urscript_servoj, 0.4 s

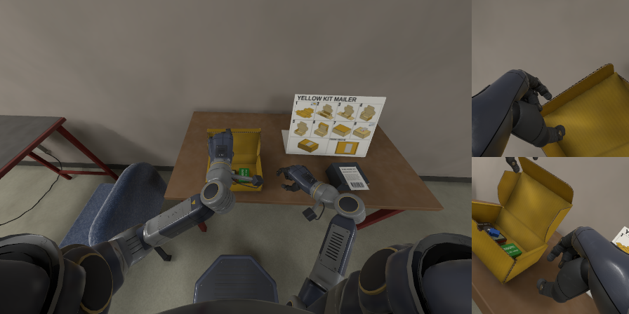R joints 45 -12 -15 118 57 -75 -55, 419 -178 127, 37 35 -86, 78 38 49, 20, tips 15 22 124, 16 70 125, 6 44 74, -10 40 66, -21 39 59. L joints 30 27 -87 116 -49 -74 63, 500 29 252, 76 0 -65, -65 -1 -76, 30, tips 15 -17 125, 15 -80 125, 6 -44 74, -10 -40 66, -22 -39 60. Torso joints 609. Base. Head 0 52. Camera 107 1 664, 62 0 -78, 0 -100 0
servoj([0.7938, -0.2008, -0.2597, 2.0645, 0.9907, -1.3100, -0.9667]) # right
rq_move(203) # right
set_thumb([0.015, 0.022, 0.124]) # right
set_index([0.016, 0.070, 0.125]) # right
set_middle([0.006, 0.044, 0.074]) # right
set_ring([-0.010, 0.040, 0.066]) # right
set_little([-0.021, 0.039, 0.059]) # right
servoj([0.5309, 0.4677, -1.5234, 2.0273, -0.8470, -1.2832, 1.1077]) # left
rq_move(175) # left
set_thumb([0.015, -0.017, 0.125]) # left
set_index([0.015, -0.080, 0.125]) # left
set_middle([0.006, -0.044, 0.074]) # left
set_ring([-0.010, -0.040, 0.066]) # left
set_little([-0.022, -0.039, 0.060]) # left
set_torso([0.609])
set_base([0.000, 0.000, 0.0000])
set_head([-0.0010, 0.8994])

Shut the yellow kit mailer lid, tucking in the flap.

servoj([0.5774, -0.1920, -0.0730, 2.0628, 1.0109, -1.2765, -0.9430]) # right
rq_move(195) # right
set_thumb([0.015, 0.021, 0.124]) # right
set_index([0.015, 0.071, 0.126]) # right
set_ring([-0.010, 0.041, 0.066]) # right
set_little([-0.021, 0.039, 0.060]) # right
servoj([0.5253, 0.4696, -1.5134, 2.0270, -0.8381, -1.2845, 1.1013]) # left
set_thumb([0.015, -0.015, 0.125]) # left
set_index([0.015, -0.079, 0.125]) # left
set_middle([0.006, -0.043, 0.074]) # left
set_ring([-0.010, -0.040, 0.065]) # left
set_little([-0.021, -0.039, 0.059]) # left
set_base([0.000, 0.000, -0.0003])
